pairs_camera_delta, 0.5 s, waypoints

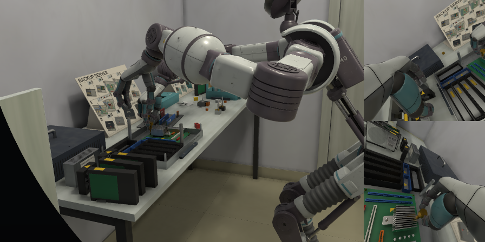R -140 2 1636, -2 96 27, -80 15 -58, 4, tips 11 41 153, 32 75 156, 9 55 87. L -149 -54 1266, 3 96 29, 92 9 -39, 63, tips 22 -17 153, 30 -99 154, 6 -100 154. Base. Camera 1325, -4 -96 -29

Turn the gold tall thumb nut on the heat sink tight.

R: position x=+0 y=+0 z=+0 grip=+5 thumb thumb_x=+10 thumb_y=-5 thumb_z=+0 index index_x=-9 index_y=+5 index_z=-1 middle middle_x=+0 middle_y=+0 middle_z=-1 | L: position x=+1 y=+0 z=+0 thumb thumb_x=+0 thumb_y=+0 thumb_z=+0 index index_x=+0 index_y=+1 index_z=+0 middle middle_x=+0 middle_y=+0 middle_z=+0 | base forward=+0 left=+0 turn_left=+0.0
